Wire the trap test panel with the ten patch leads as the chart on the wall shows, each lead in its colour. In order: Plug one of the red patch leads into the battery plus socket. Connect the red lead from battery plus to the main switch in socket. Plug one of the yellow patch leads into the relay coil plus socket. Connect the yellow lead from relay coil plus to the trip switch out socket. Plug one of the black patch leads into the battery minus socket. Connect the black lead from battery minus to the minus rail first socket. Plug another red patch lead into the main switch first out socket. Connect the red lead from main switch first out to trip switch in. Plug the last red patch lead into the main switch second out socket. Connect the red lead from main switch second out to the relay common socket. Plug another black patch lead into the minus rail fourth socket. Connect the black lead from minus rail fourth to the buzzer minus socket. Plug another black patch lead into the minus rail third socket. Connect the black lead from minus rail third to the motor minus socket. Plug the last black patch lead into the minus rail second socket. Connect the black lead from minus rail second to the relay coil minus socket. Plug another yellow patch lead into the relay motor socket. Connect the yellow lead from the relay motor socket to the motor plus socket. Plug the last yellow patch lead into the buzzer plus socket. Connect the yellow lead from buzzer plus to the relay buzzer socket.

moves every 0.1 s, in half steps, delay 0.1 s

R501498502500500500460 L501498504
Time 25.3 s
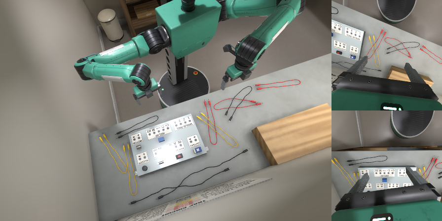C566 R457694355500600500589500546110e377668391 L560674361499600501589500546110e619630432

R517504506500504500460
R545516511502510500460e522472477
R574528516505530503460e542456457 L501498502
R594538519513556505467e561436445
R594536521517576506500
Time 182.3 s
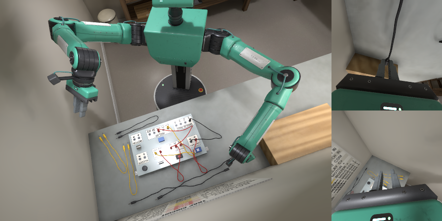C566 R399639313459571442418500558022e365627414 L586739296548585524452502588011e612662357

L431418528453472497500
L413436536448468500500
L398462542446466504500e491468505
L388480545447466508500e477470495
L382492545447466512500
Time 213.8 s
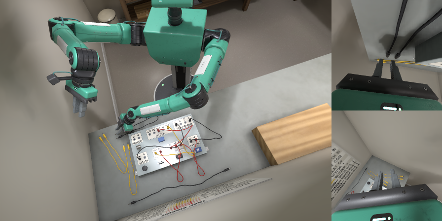C566 R398640313459571442418500558022e365627414 L394751327431564468542500409022e515670345

L502516502
L502512504
L502504502
hold
hold
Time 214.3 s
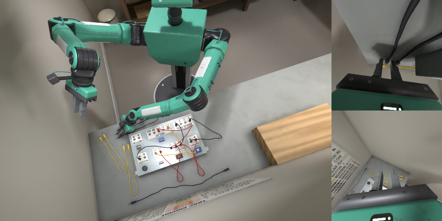C566 R398639313459571442418500558022e365627414 L394755327430564468542500409022e515675345

hold
L502500500500500500478
hold
hold
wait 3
L508472503
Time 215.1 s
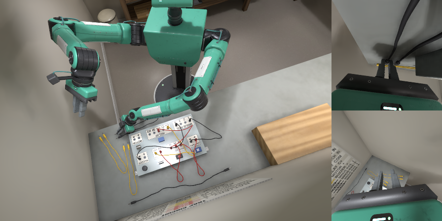C566 R398639313459571442418500558022e365627414 L394755327430564468542500409011e515675345

L515438504
L521402506502498502500e521414506
L529386507508494503500e529404509
L539386508527480509500e547416505
L551400506548464517500e566444495
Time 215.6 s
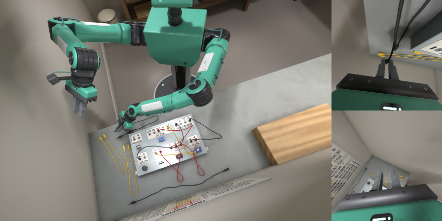C566 R398639313459571442418500558022e365627414 L398738327430564468544503410011e521659345

L567418507563452521500e585470484
L585434509569446522500e600488481
L600458513571444520500e609502482
L608476514573442520500e617516483
L614490513572442518500e617526487
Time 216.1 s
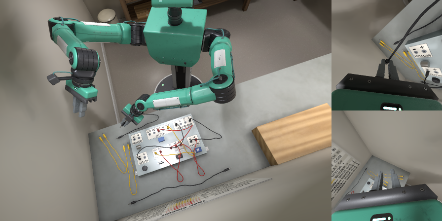C566 R398640313459571442418500558022e365627414 L417718329432568474570552451011e544651342

L620500513572442516500e622530494
L620504513572440514500e621530502
L620504513572440514500e622528512
L620502513572438512500
L618502515571438508500
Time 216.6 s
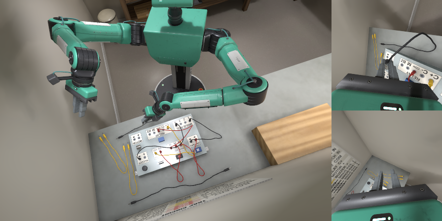C566 R398639313459571442418500558022e365627414 L448717332433572484565568532011e576656342

L618502513571438506500
L616506513569438506500e603522543
L610512512567438505500e600520547
L598518511563442503500e584522545
L582526509552452500500e563524537
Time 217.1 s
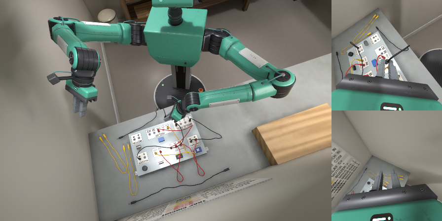C566 R398639313459571442418500558022e365627414 L478718335435575493524530592011e605662353

L565534509540464500500e550524531
L551544506524478499500
L539550504510490499500
L527552503
L517548504
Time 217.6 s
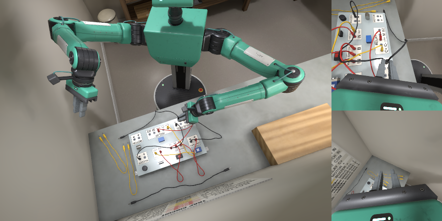C566 R398639313459571442418500558022e365627414 L495728336436577498496500600011e619668361

L508538503
L504526504
L502512502
hold
hold
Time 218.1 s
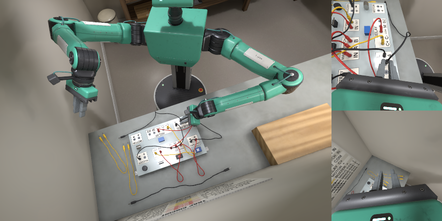C566 R398639313459571442418500558022e365627414 L497737337436577498496500600011e620673361

hold
L500498502
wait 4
L496500502
hold
L498498502
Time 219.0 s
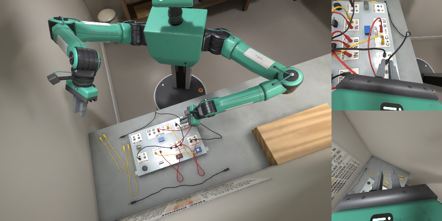C566 R398639313459571442418500558022e365627414 L497737337436577498496500600011e620673361

hold
hold
L500508502502500502500
L500516500
L500520500502500500500
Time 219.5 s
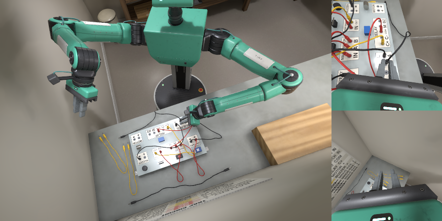C566 R398639313459571442418500558022e365627414 L497737337436577498496499600011e620673361

L500518502e495502494
L500520502e495500494
L500518502
L500518502
L500520502
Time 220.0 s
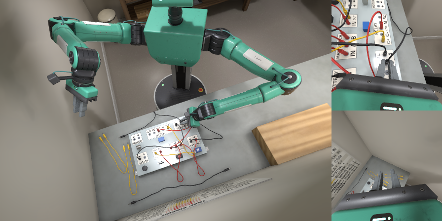C566 R398639313459571442418500558022e365627414 L497742336436576499496498600011e619675360

L500518502
L500520502
hold
hold
hold
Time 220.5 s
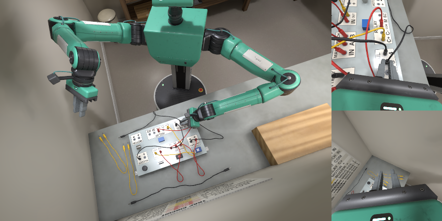C566 R398639313459571442418500558022e365627414 L497745336435576499496499600011e619676360

L500504502
L500496502
hold
hold
hold
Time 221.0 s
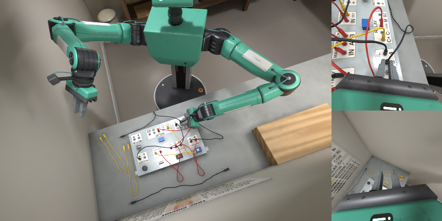C566 R398640313459571442418500558022e365627414 L497745336436577499496498600011e619676360

hold
hold
L500494502500500500510
L500494502500500500507
hold
L500500504
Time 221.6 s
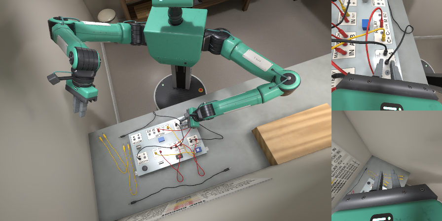C566 R398639313459571442418500558022e365627414 L497744336436577499496498600021e619675360

L504494504
L510484503
L520470502
L527460503
L528454503
